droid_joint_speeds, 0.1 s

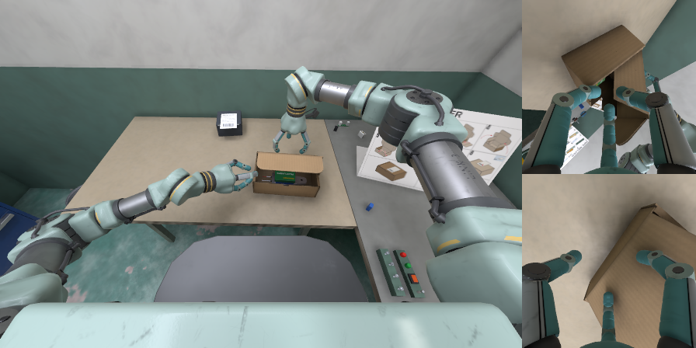R joints 89 17 -98 65 -119 97 21, 619 -111 116, 4 0 -100, -100 5 -4, 89, tips 0 -52 147, 45 26 146, -46 25 147. L joints 40 45 -63 125 -159 46 84, 481 38 111, 53 -71 -46, 85 44 29, 26, tips 0 21 147, 19 -11 147, -18 -10 147. Torso joints 375. Base. Head 0 52. Camera 102 1 602, 61 0 -79, 0 -100 0

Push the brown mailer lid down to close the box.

[0.00, 0.00, 0.00, -0.01, 0.00, 0.00, -0.01, 0.38, 0.000, 0.000, 0.000, 0.000, 0.000, 0.000, 0.005, 0.012, 0.006, 0.38, 0.03, -0.09, 0.24, -0.05, 0.99, 0.23, 0.65, 0.000, 0.087, 0.000, 0.068, -0.038, 0.003, -0.072, -0.044, 0.000, -0.002, 0.000, 0.000, 0.00, 0.00, 0.00]
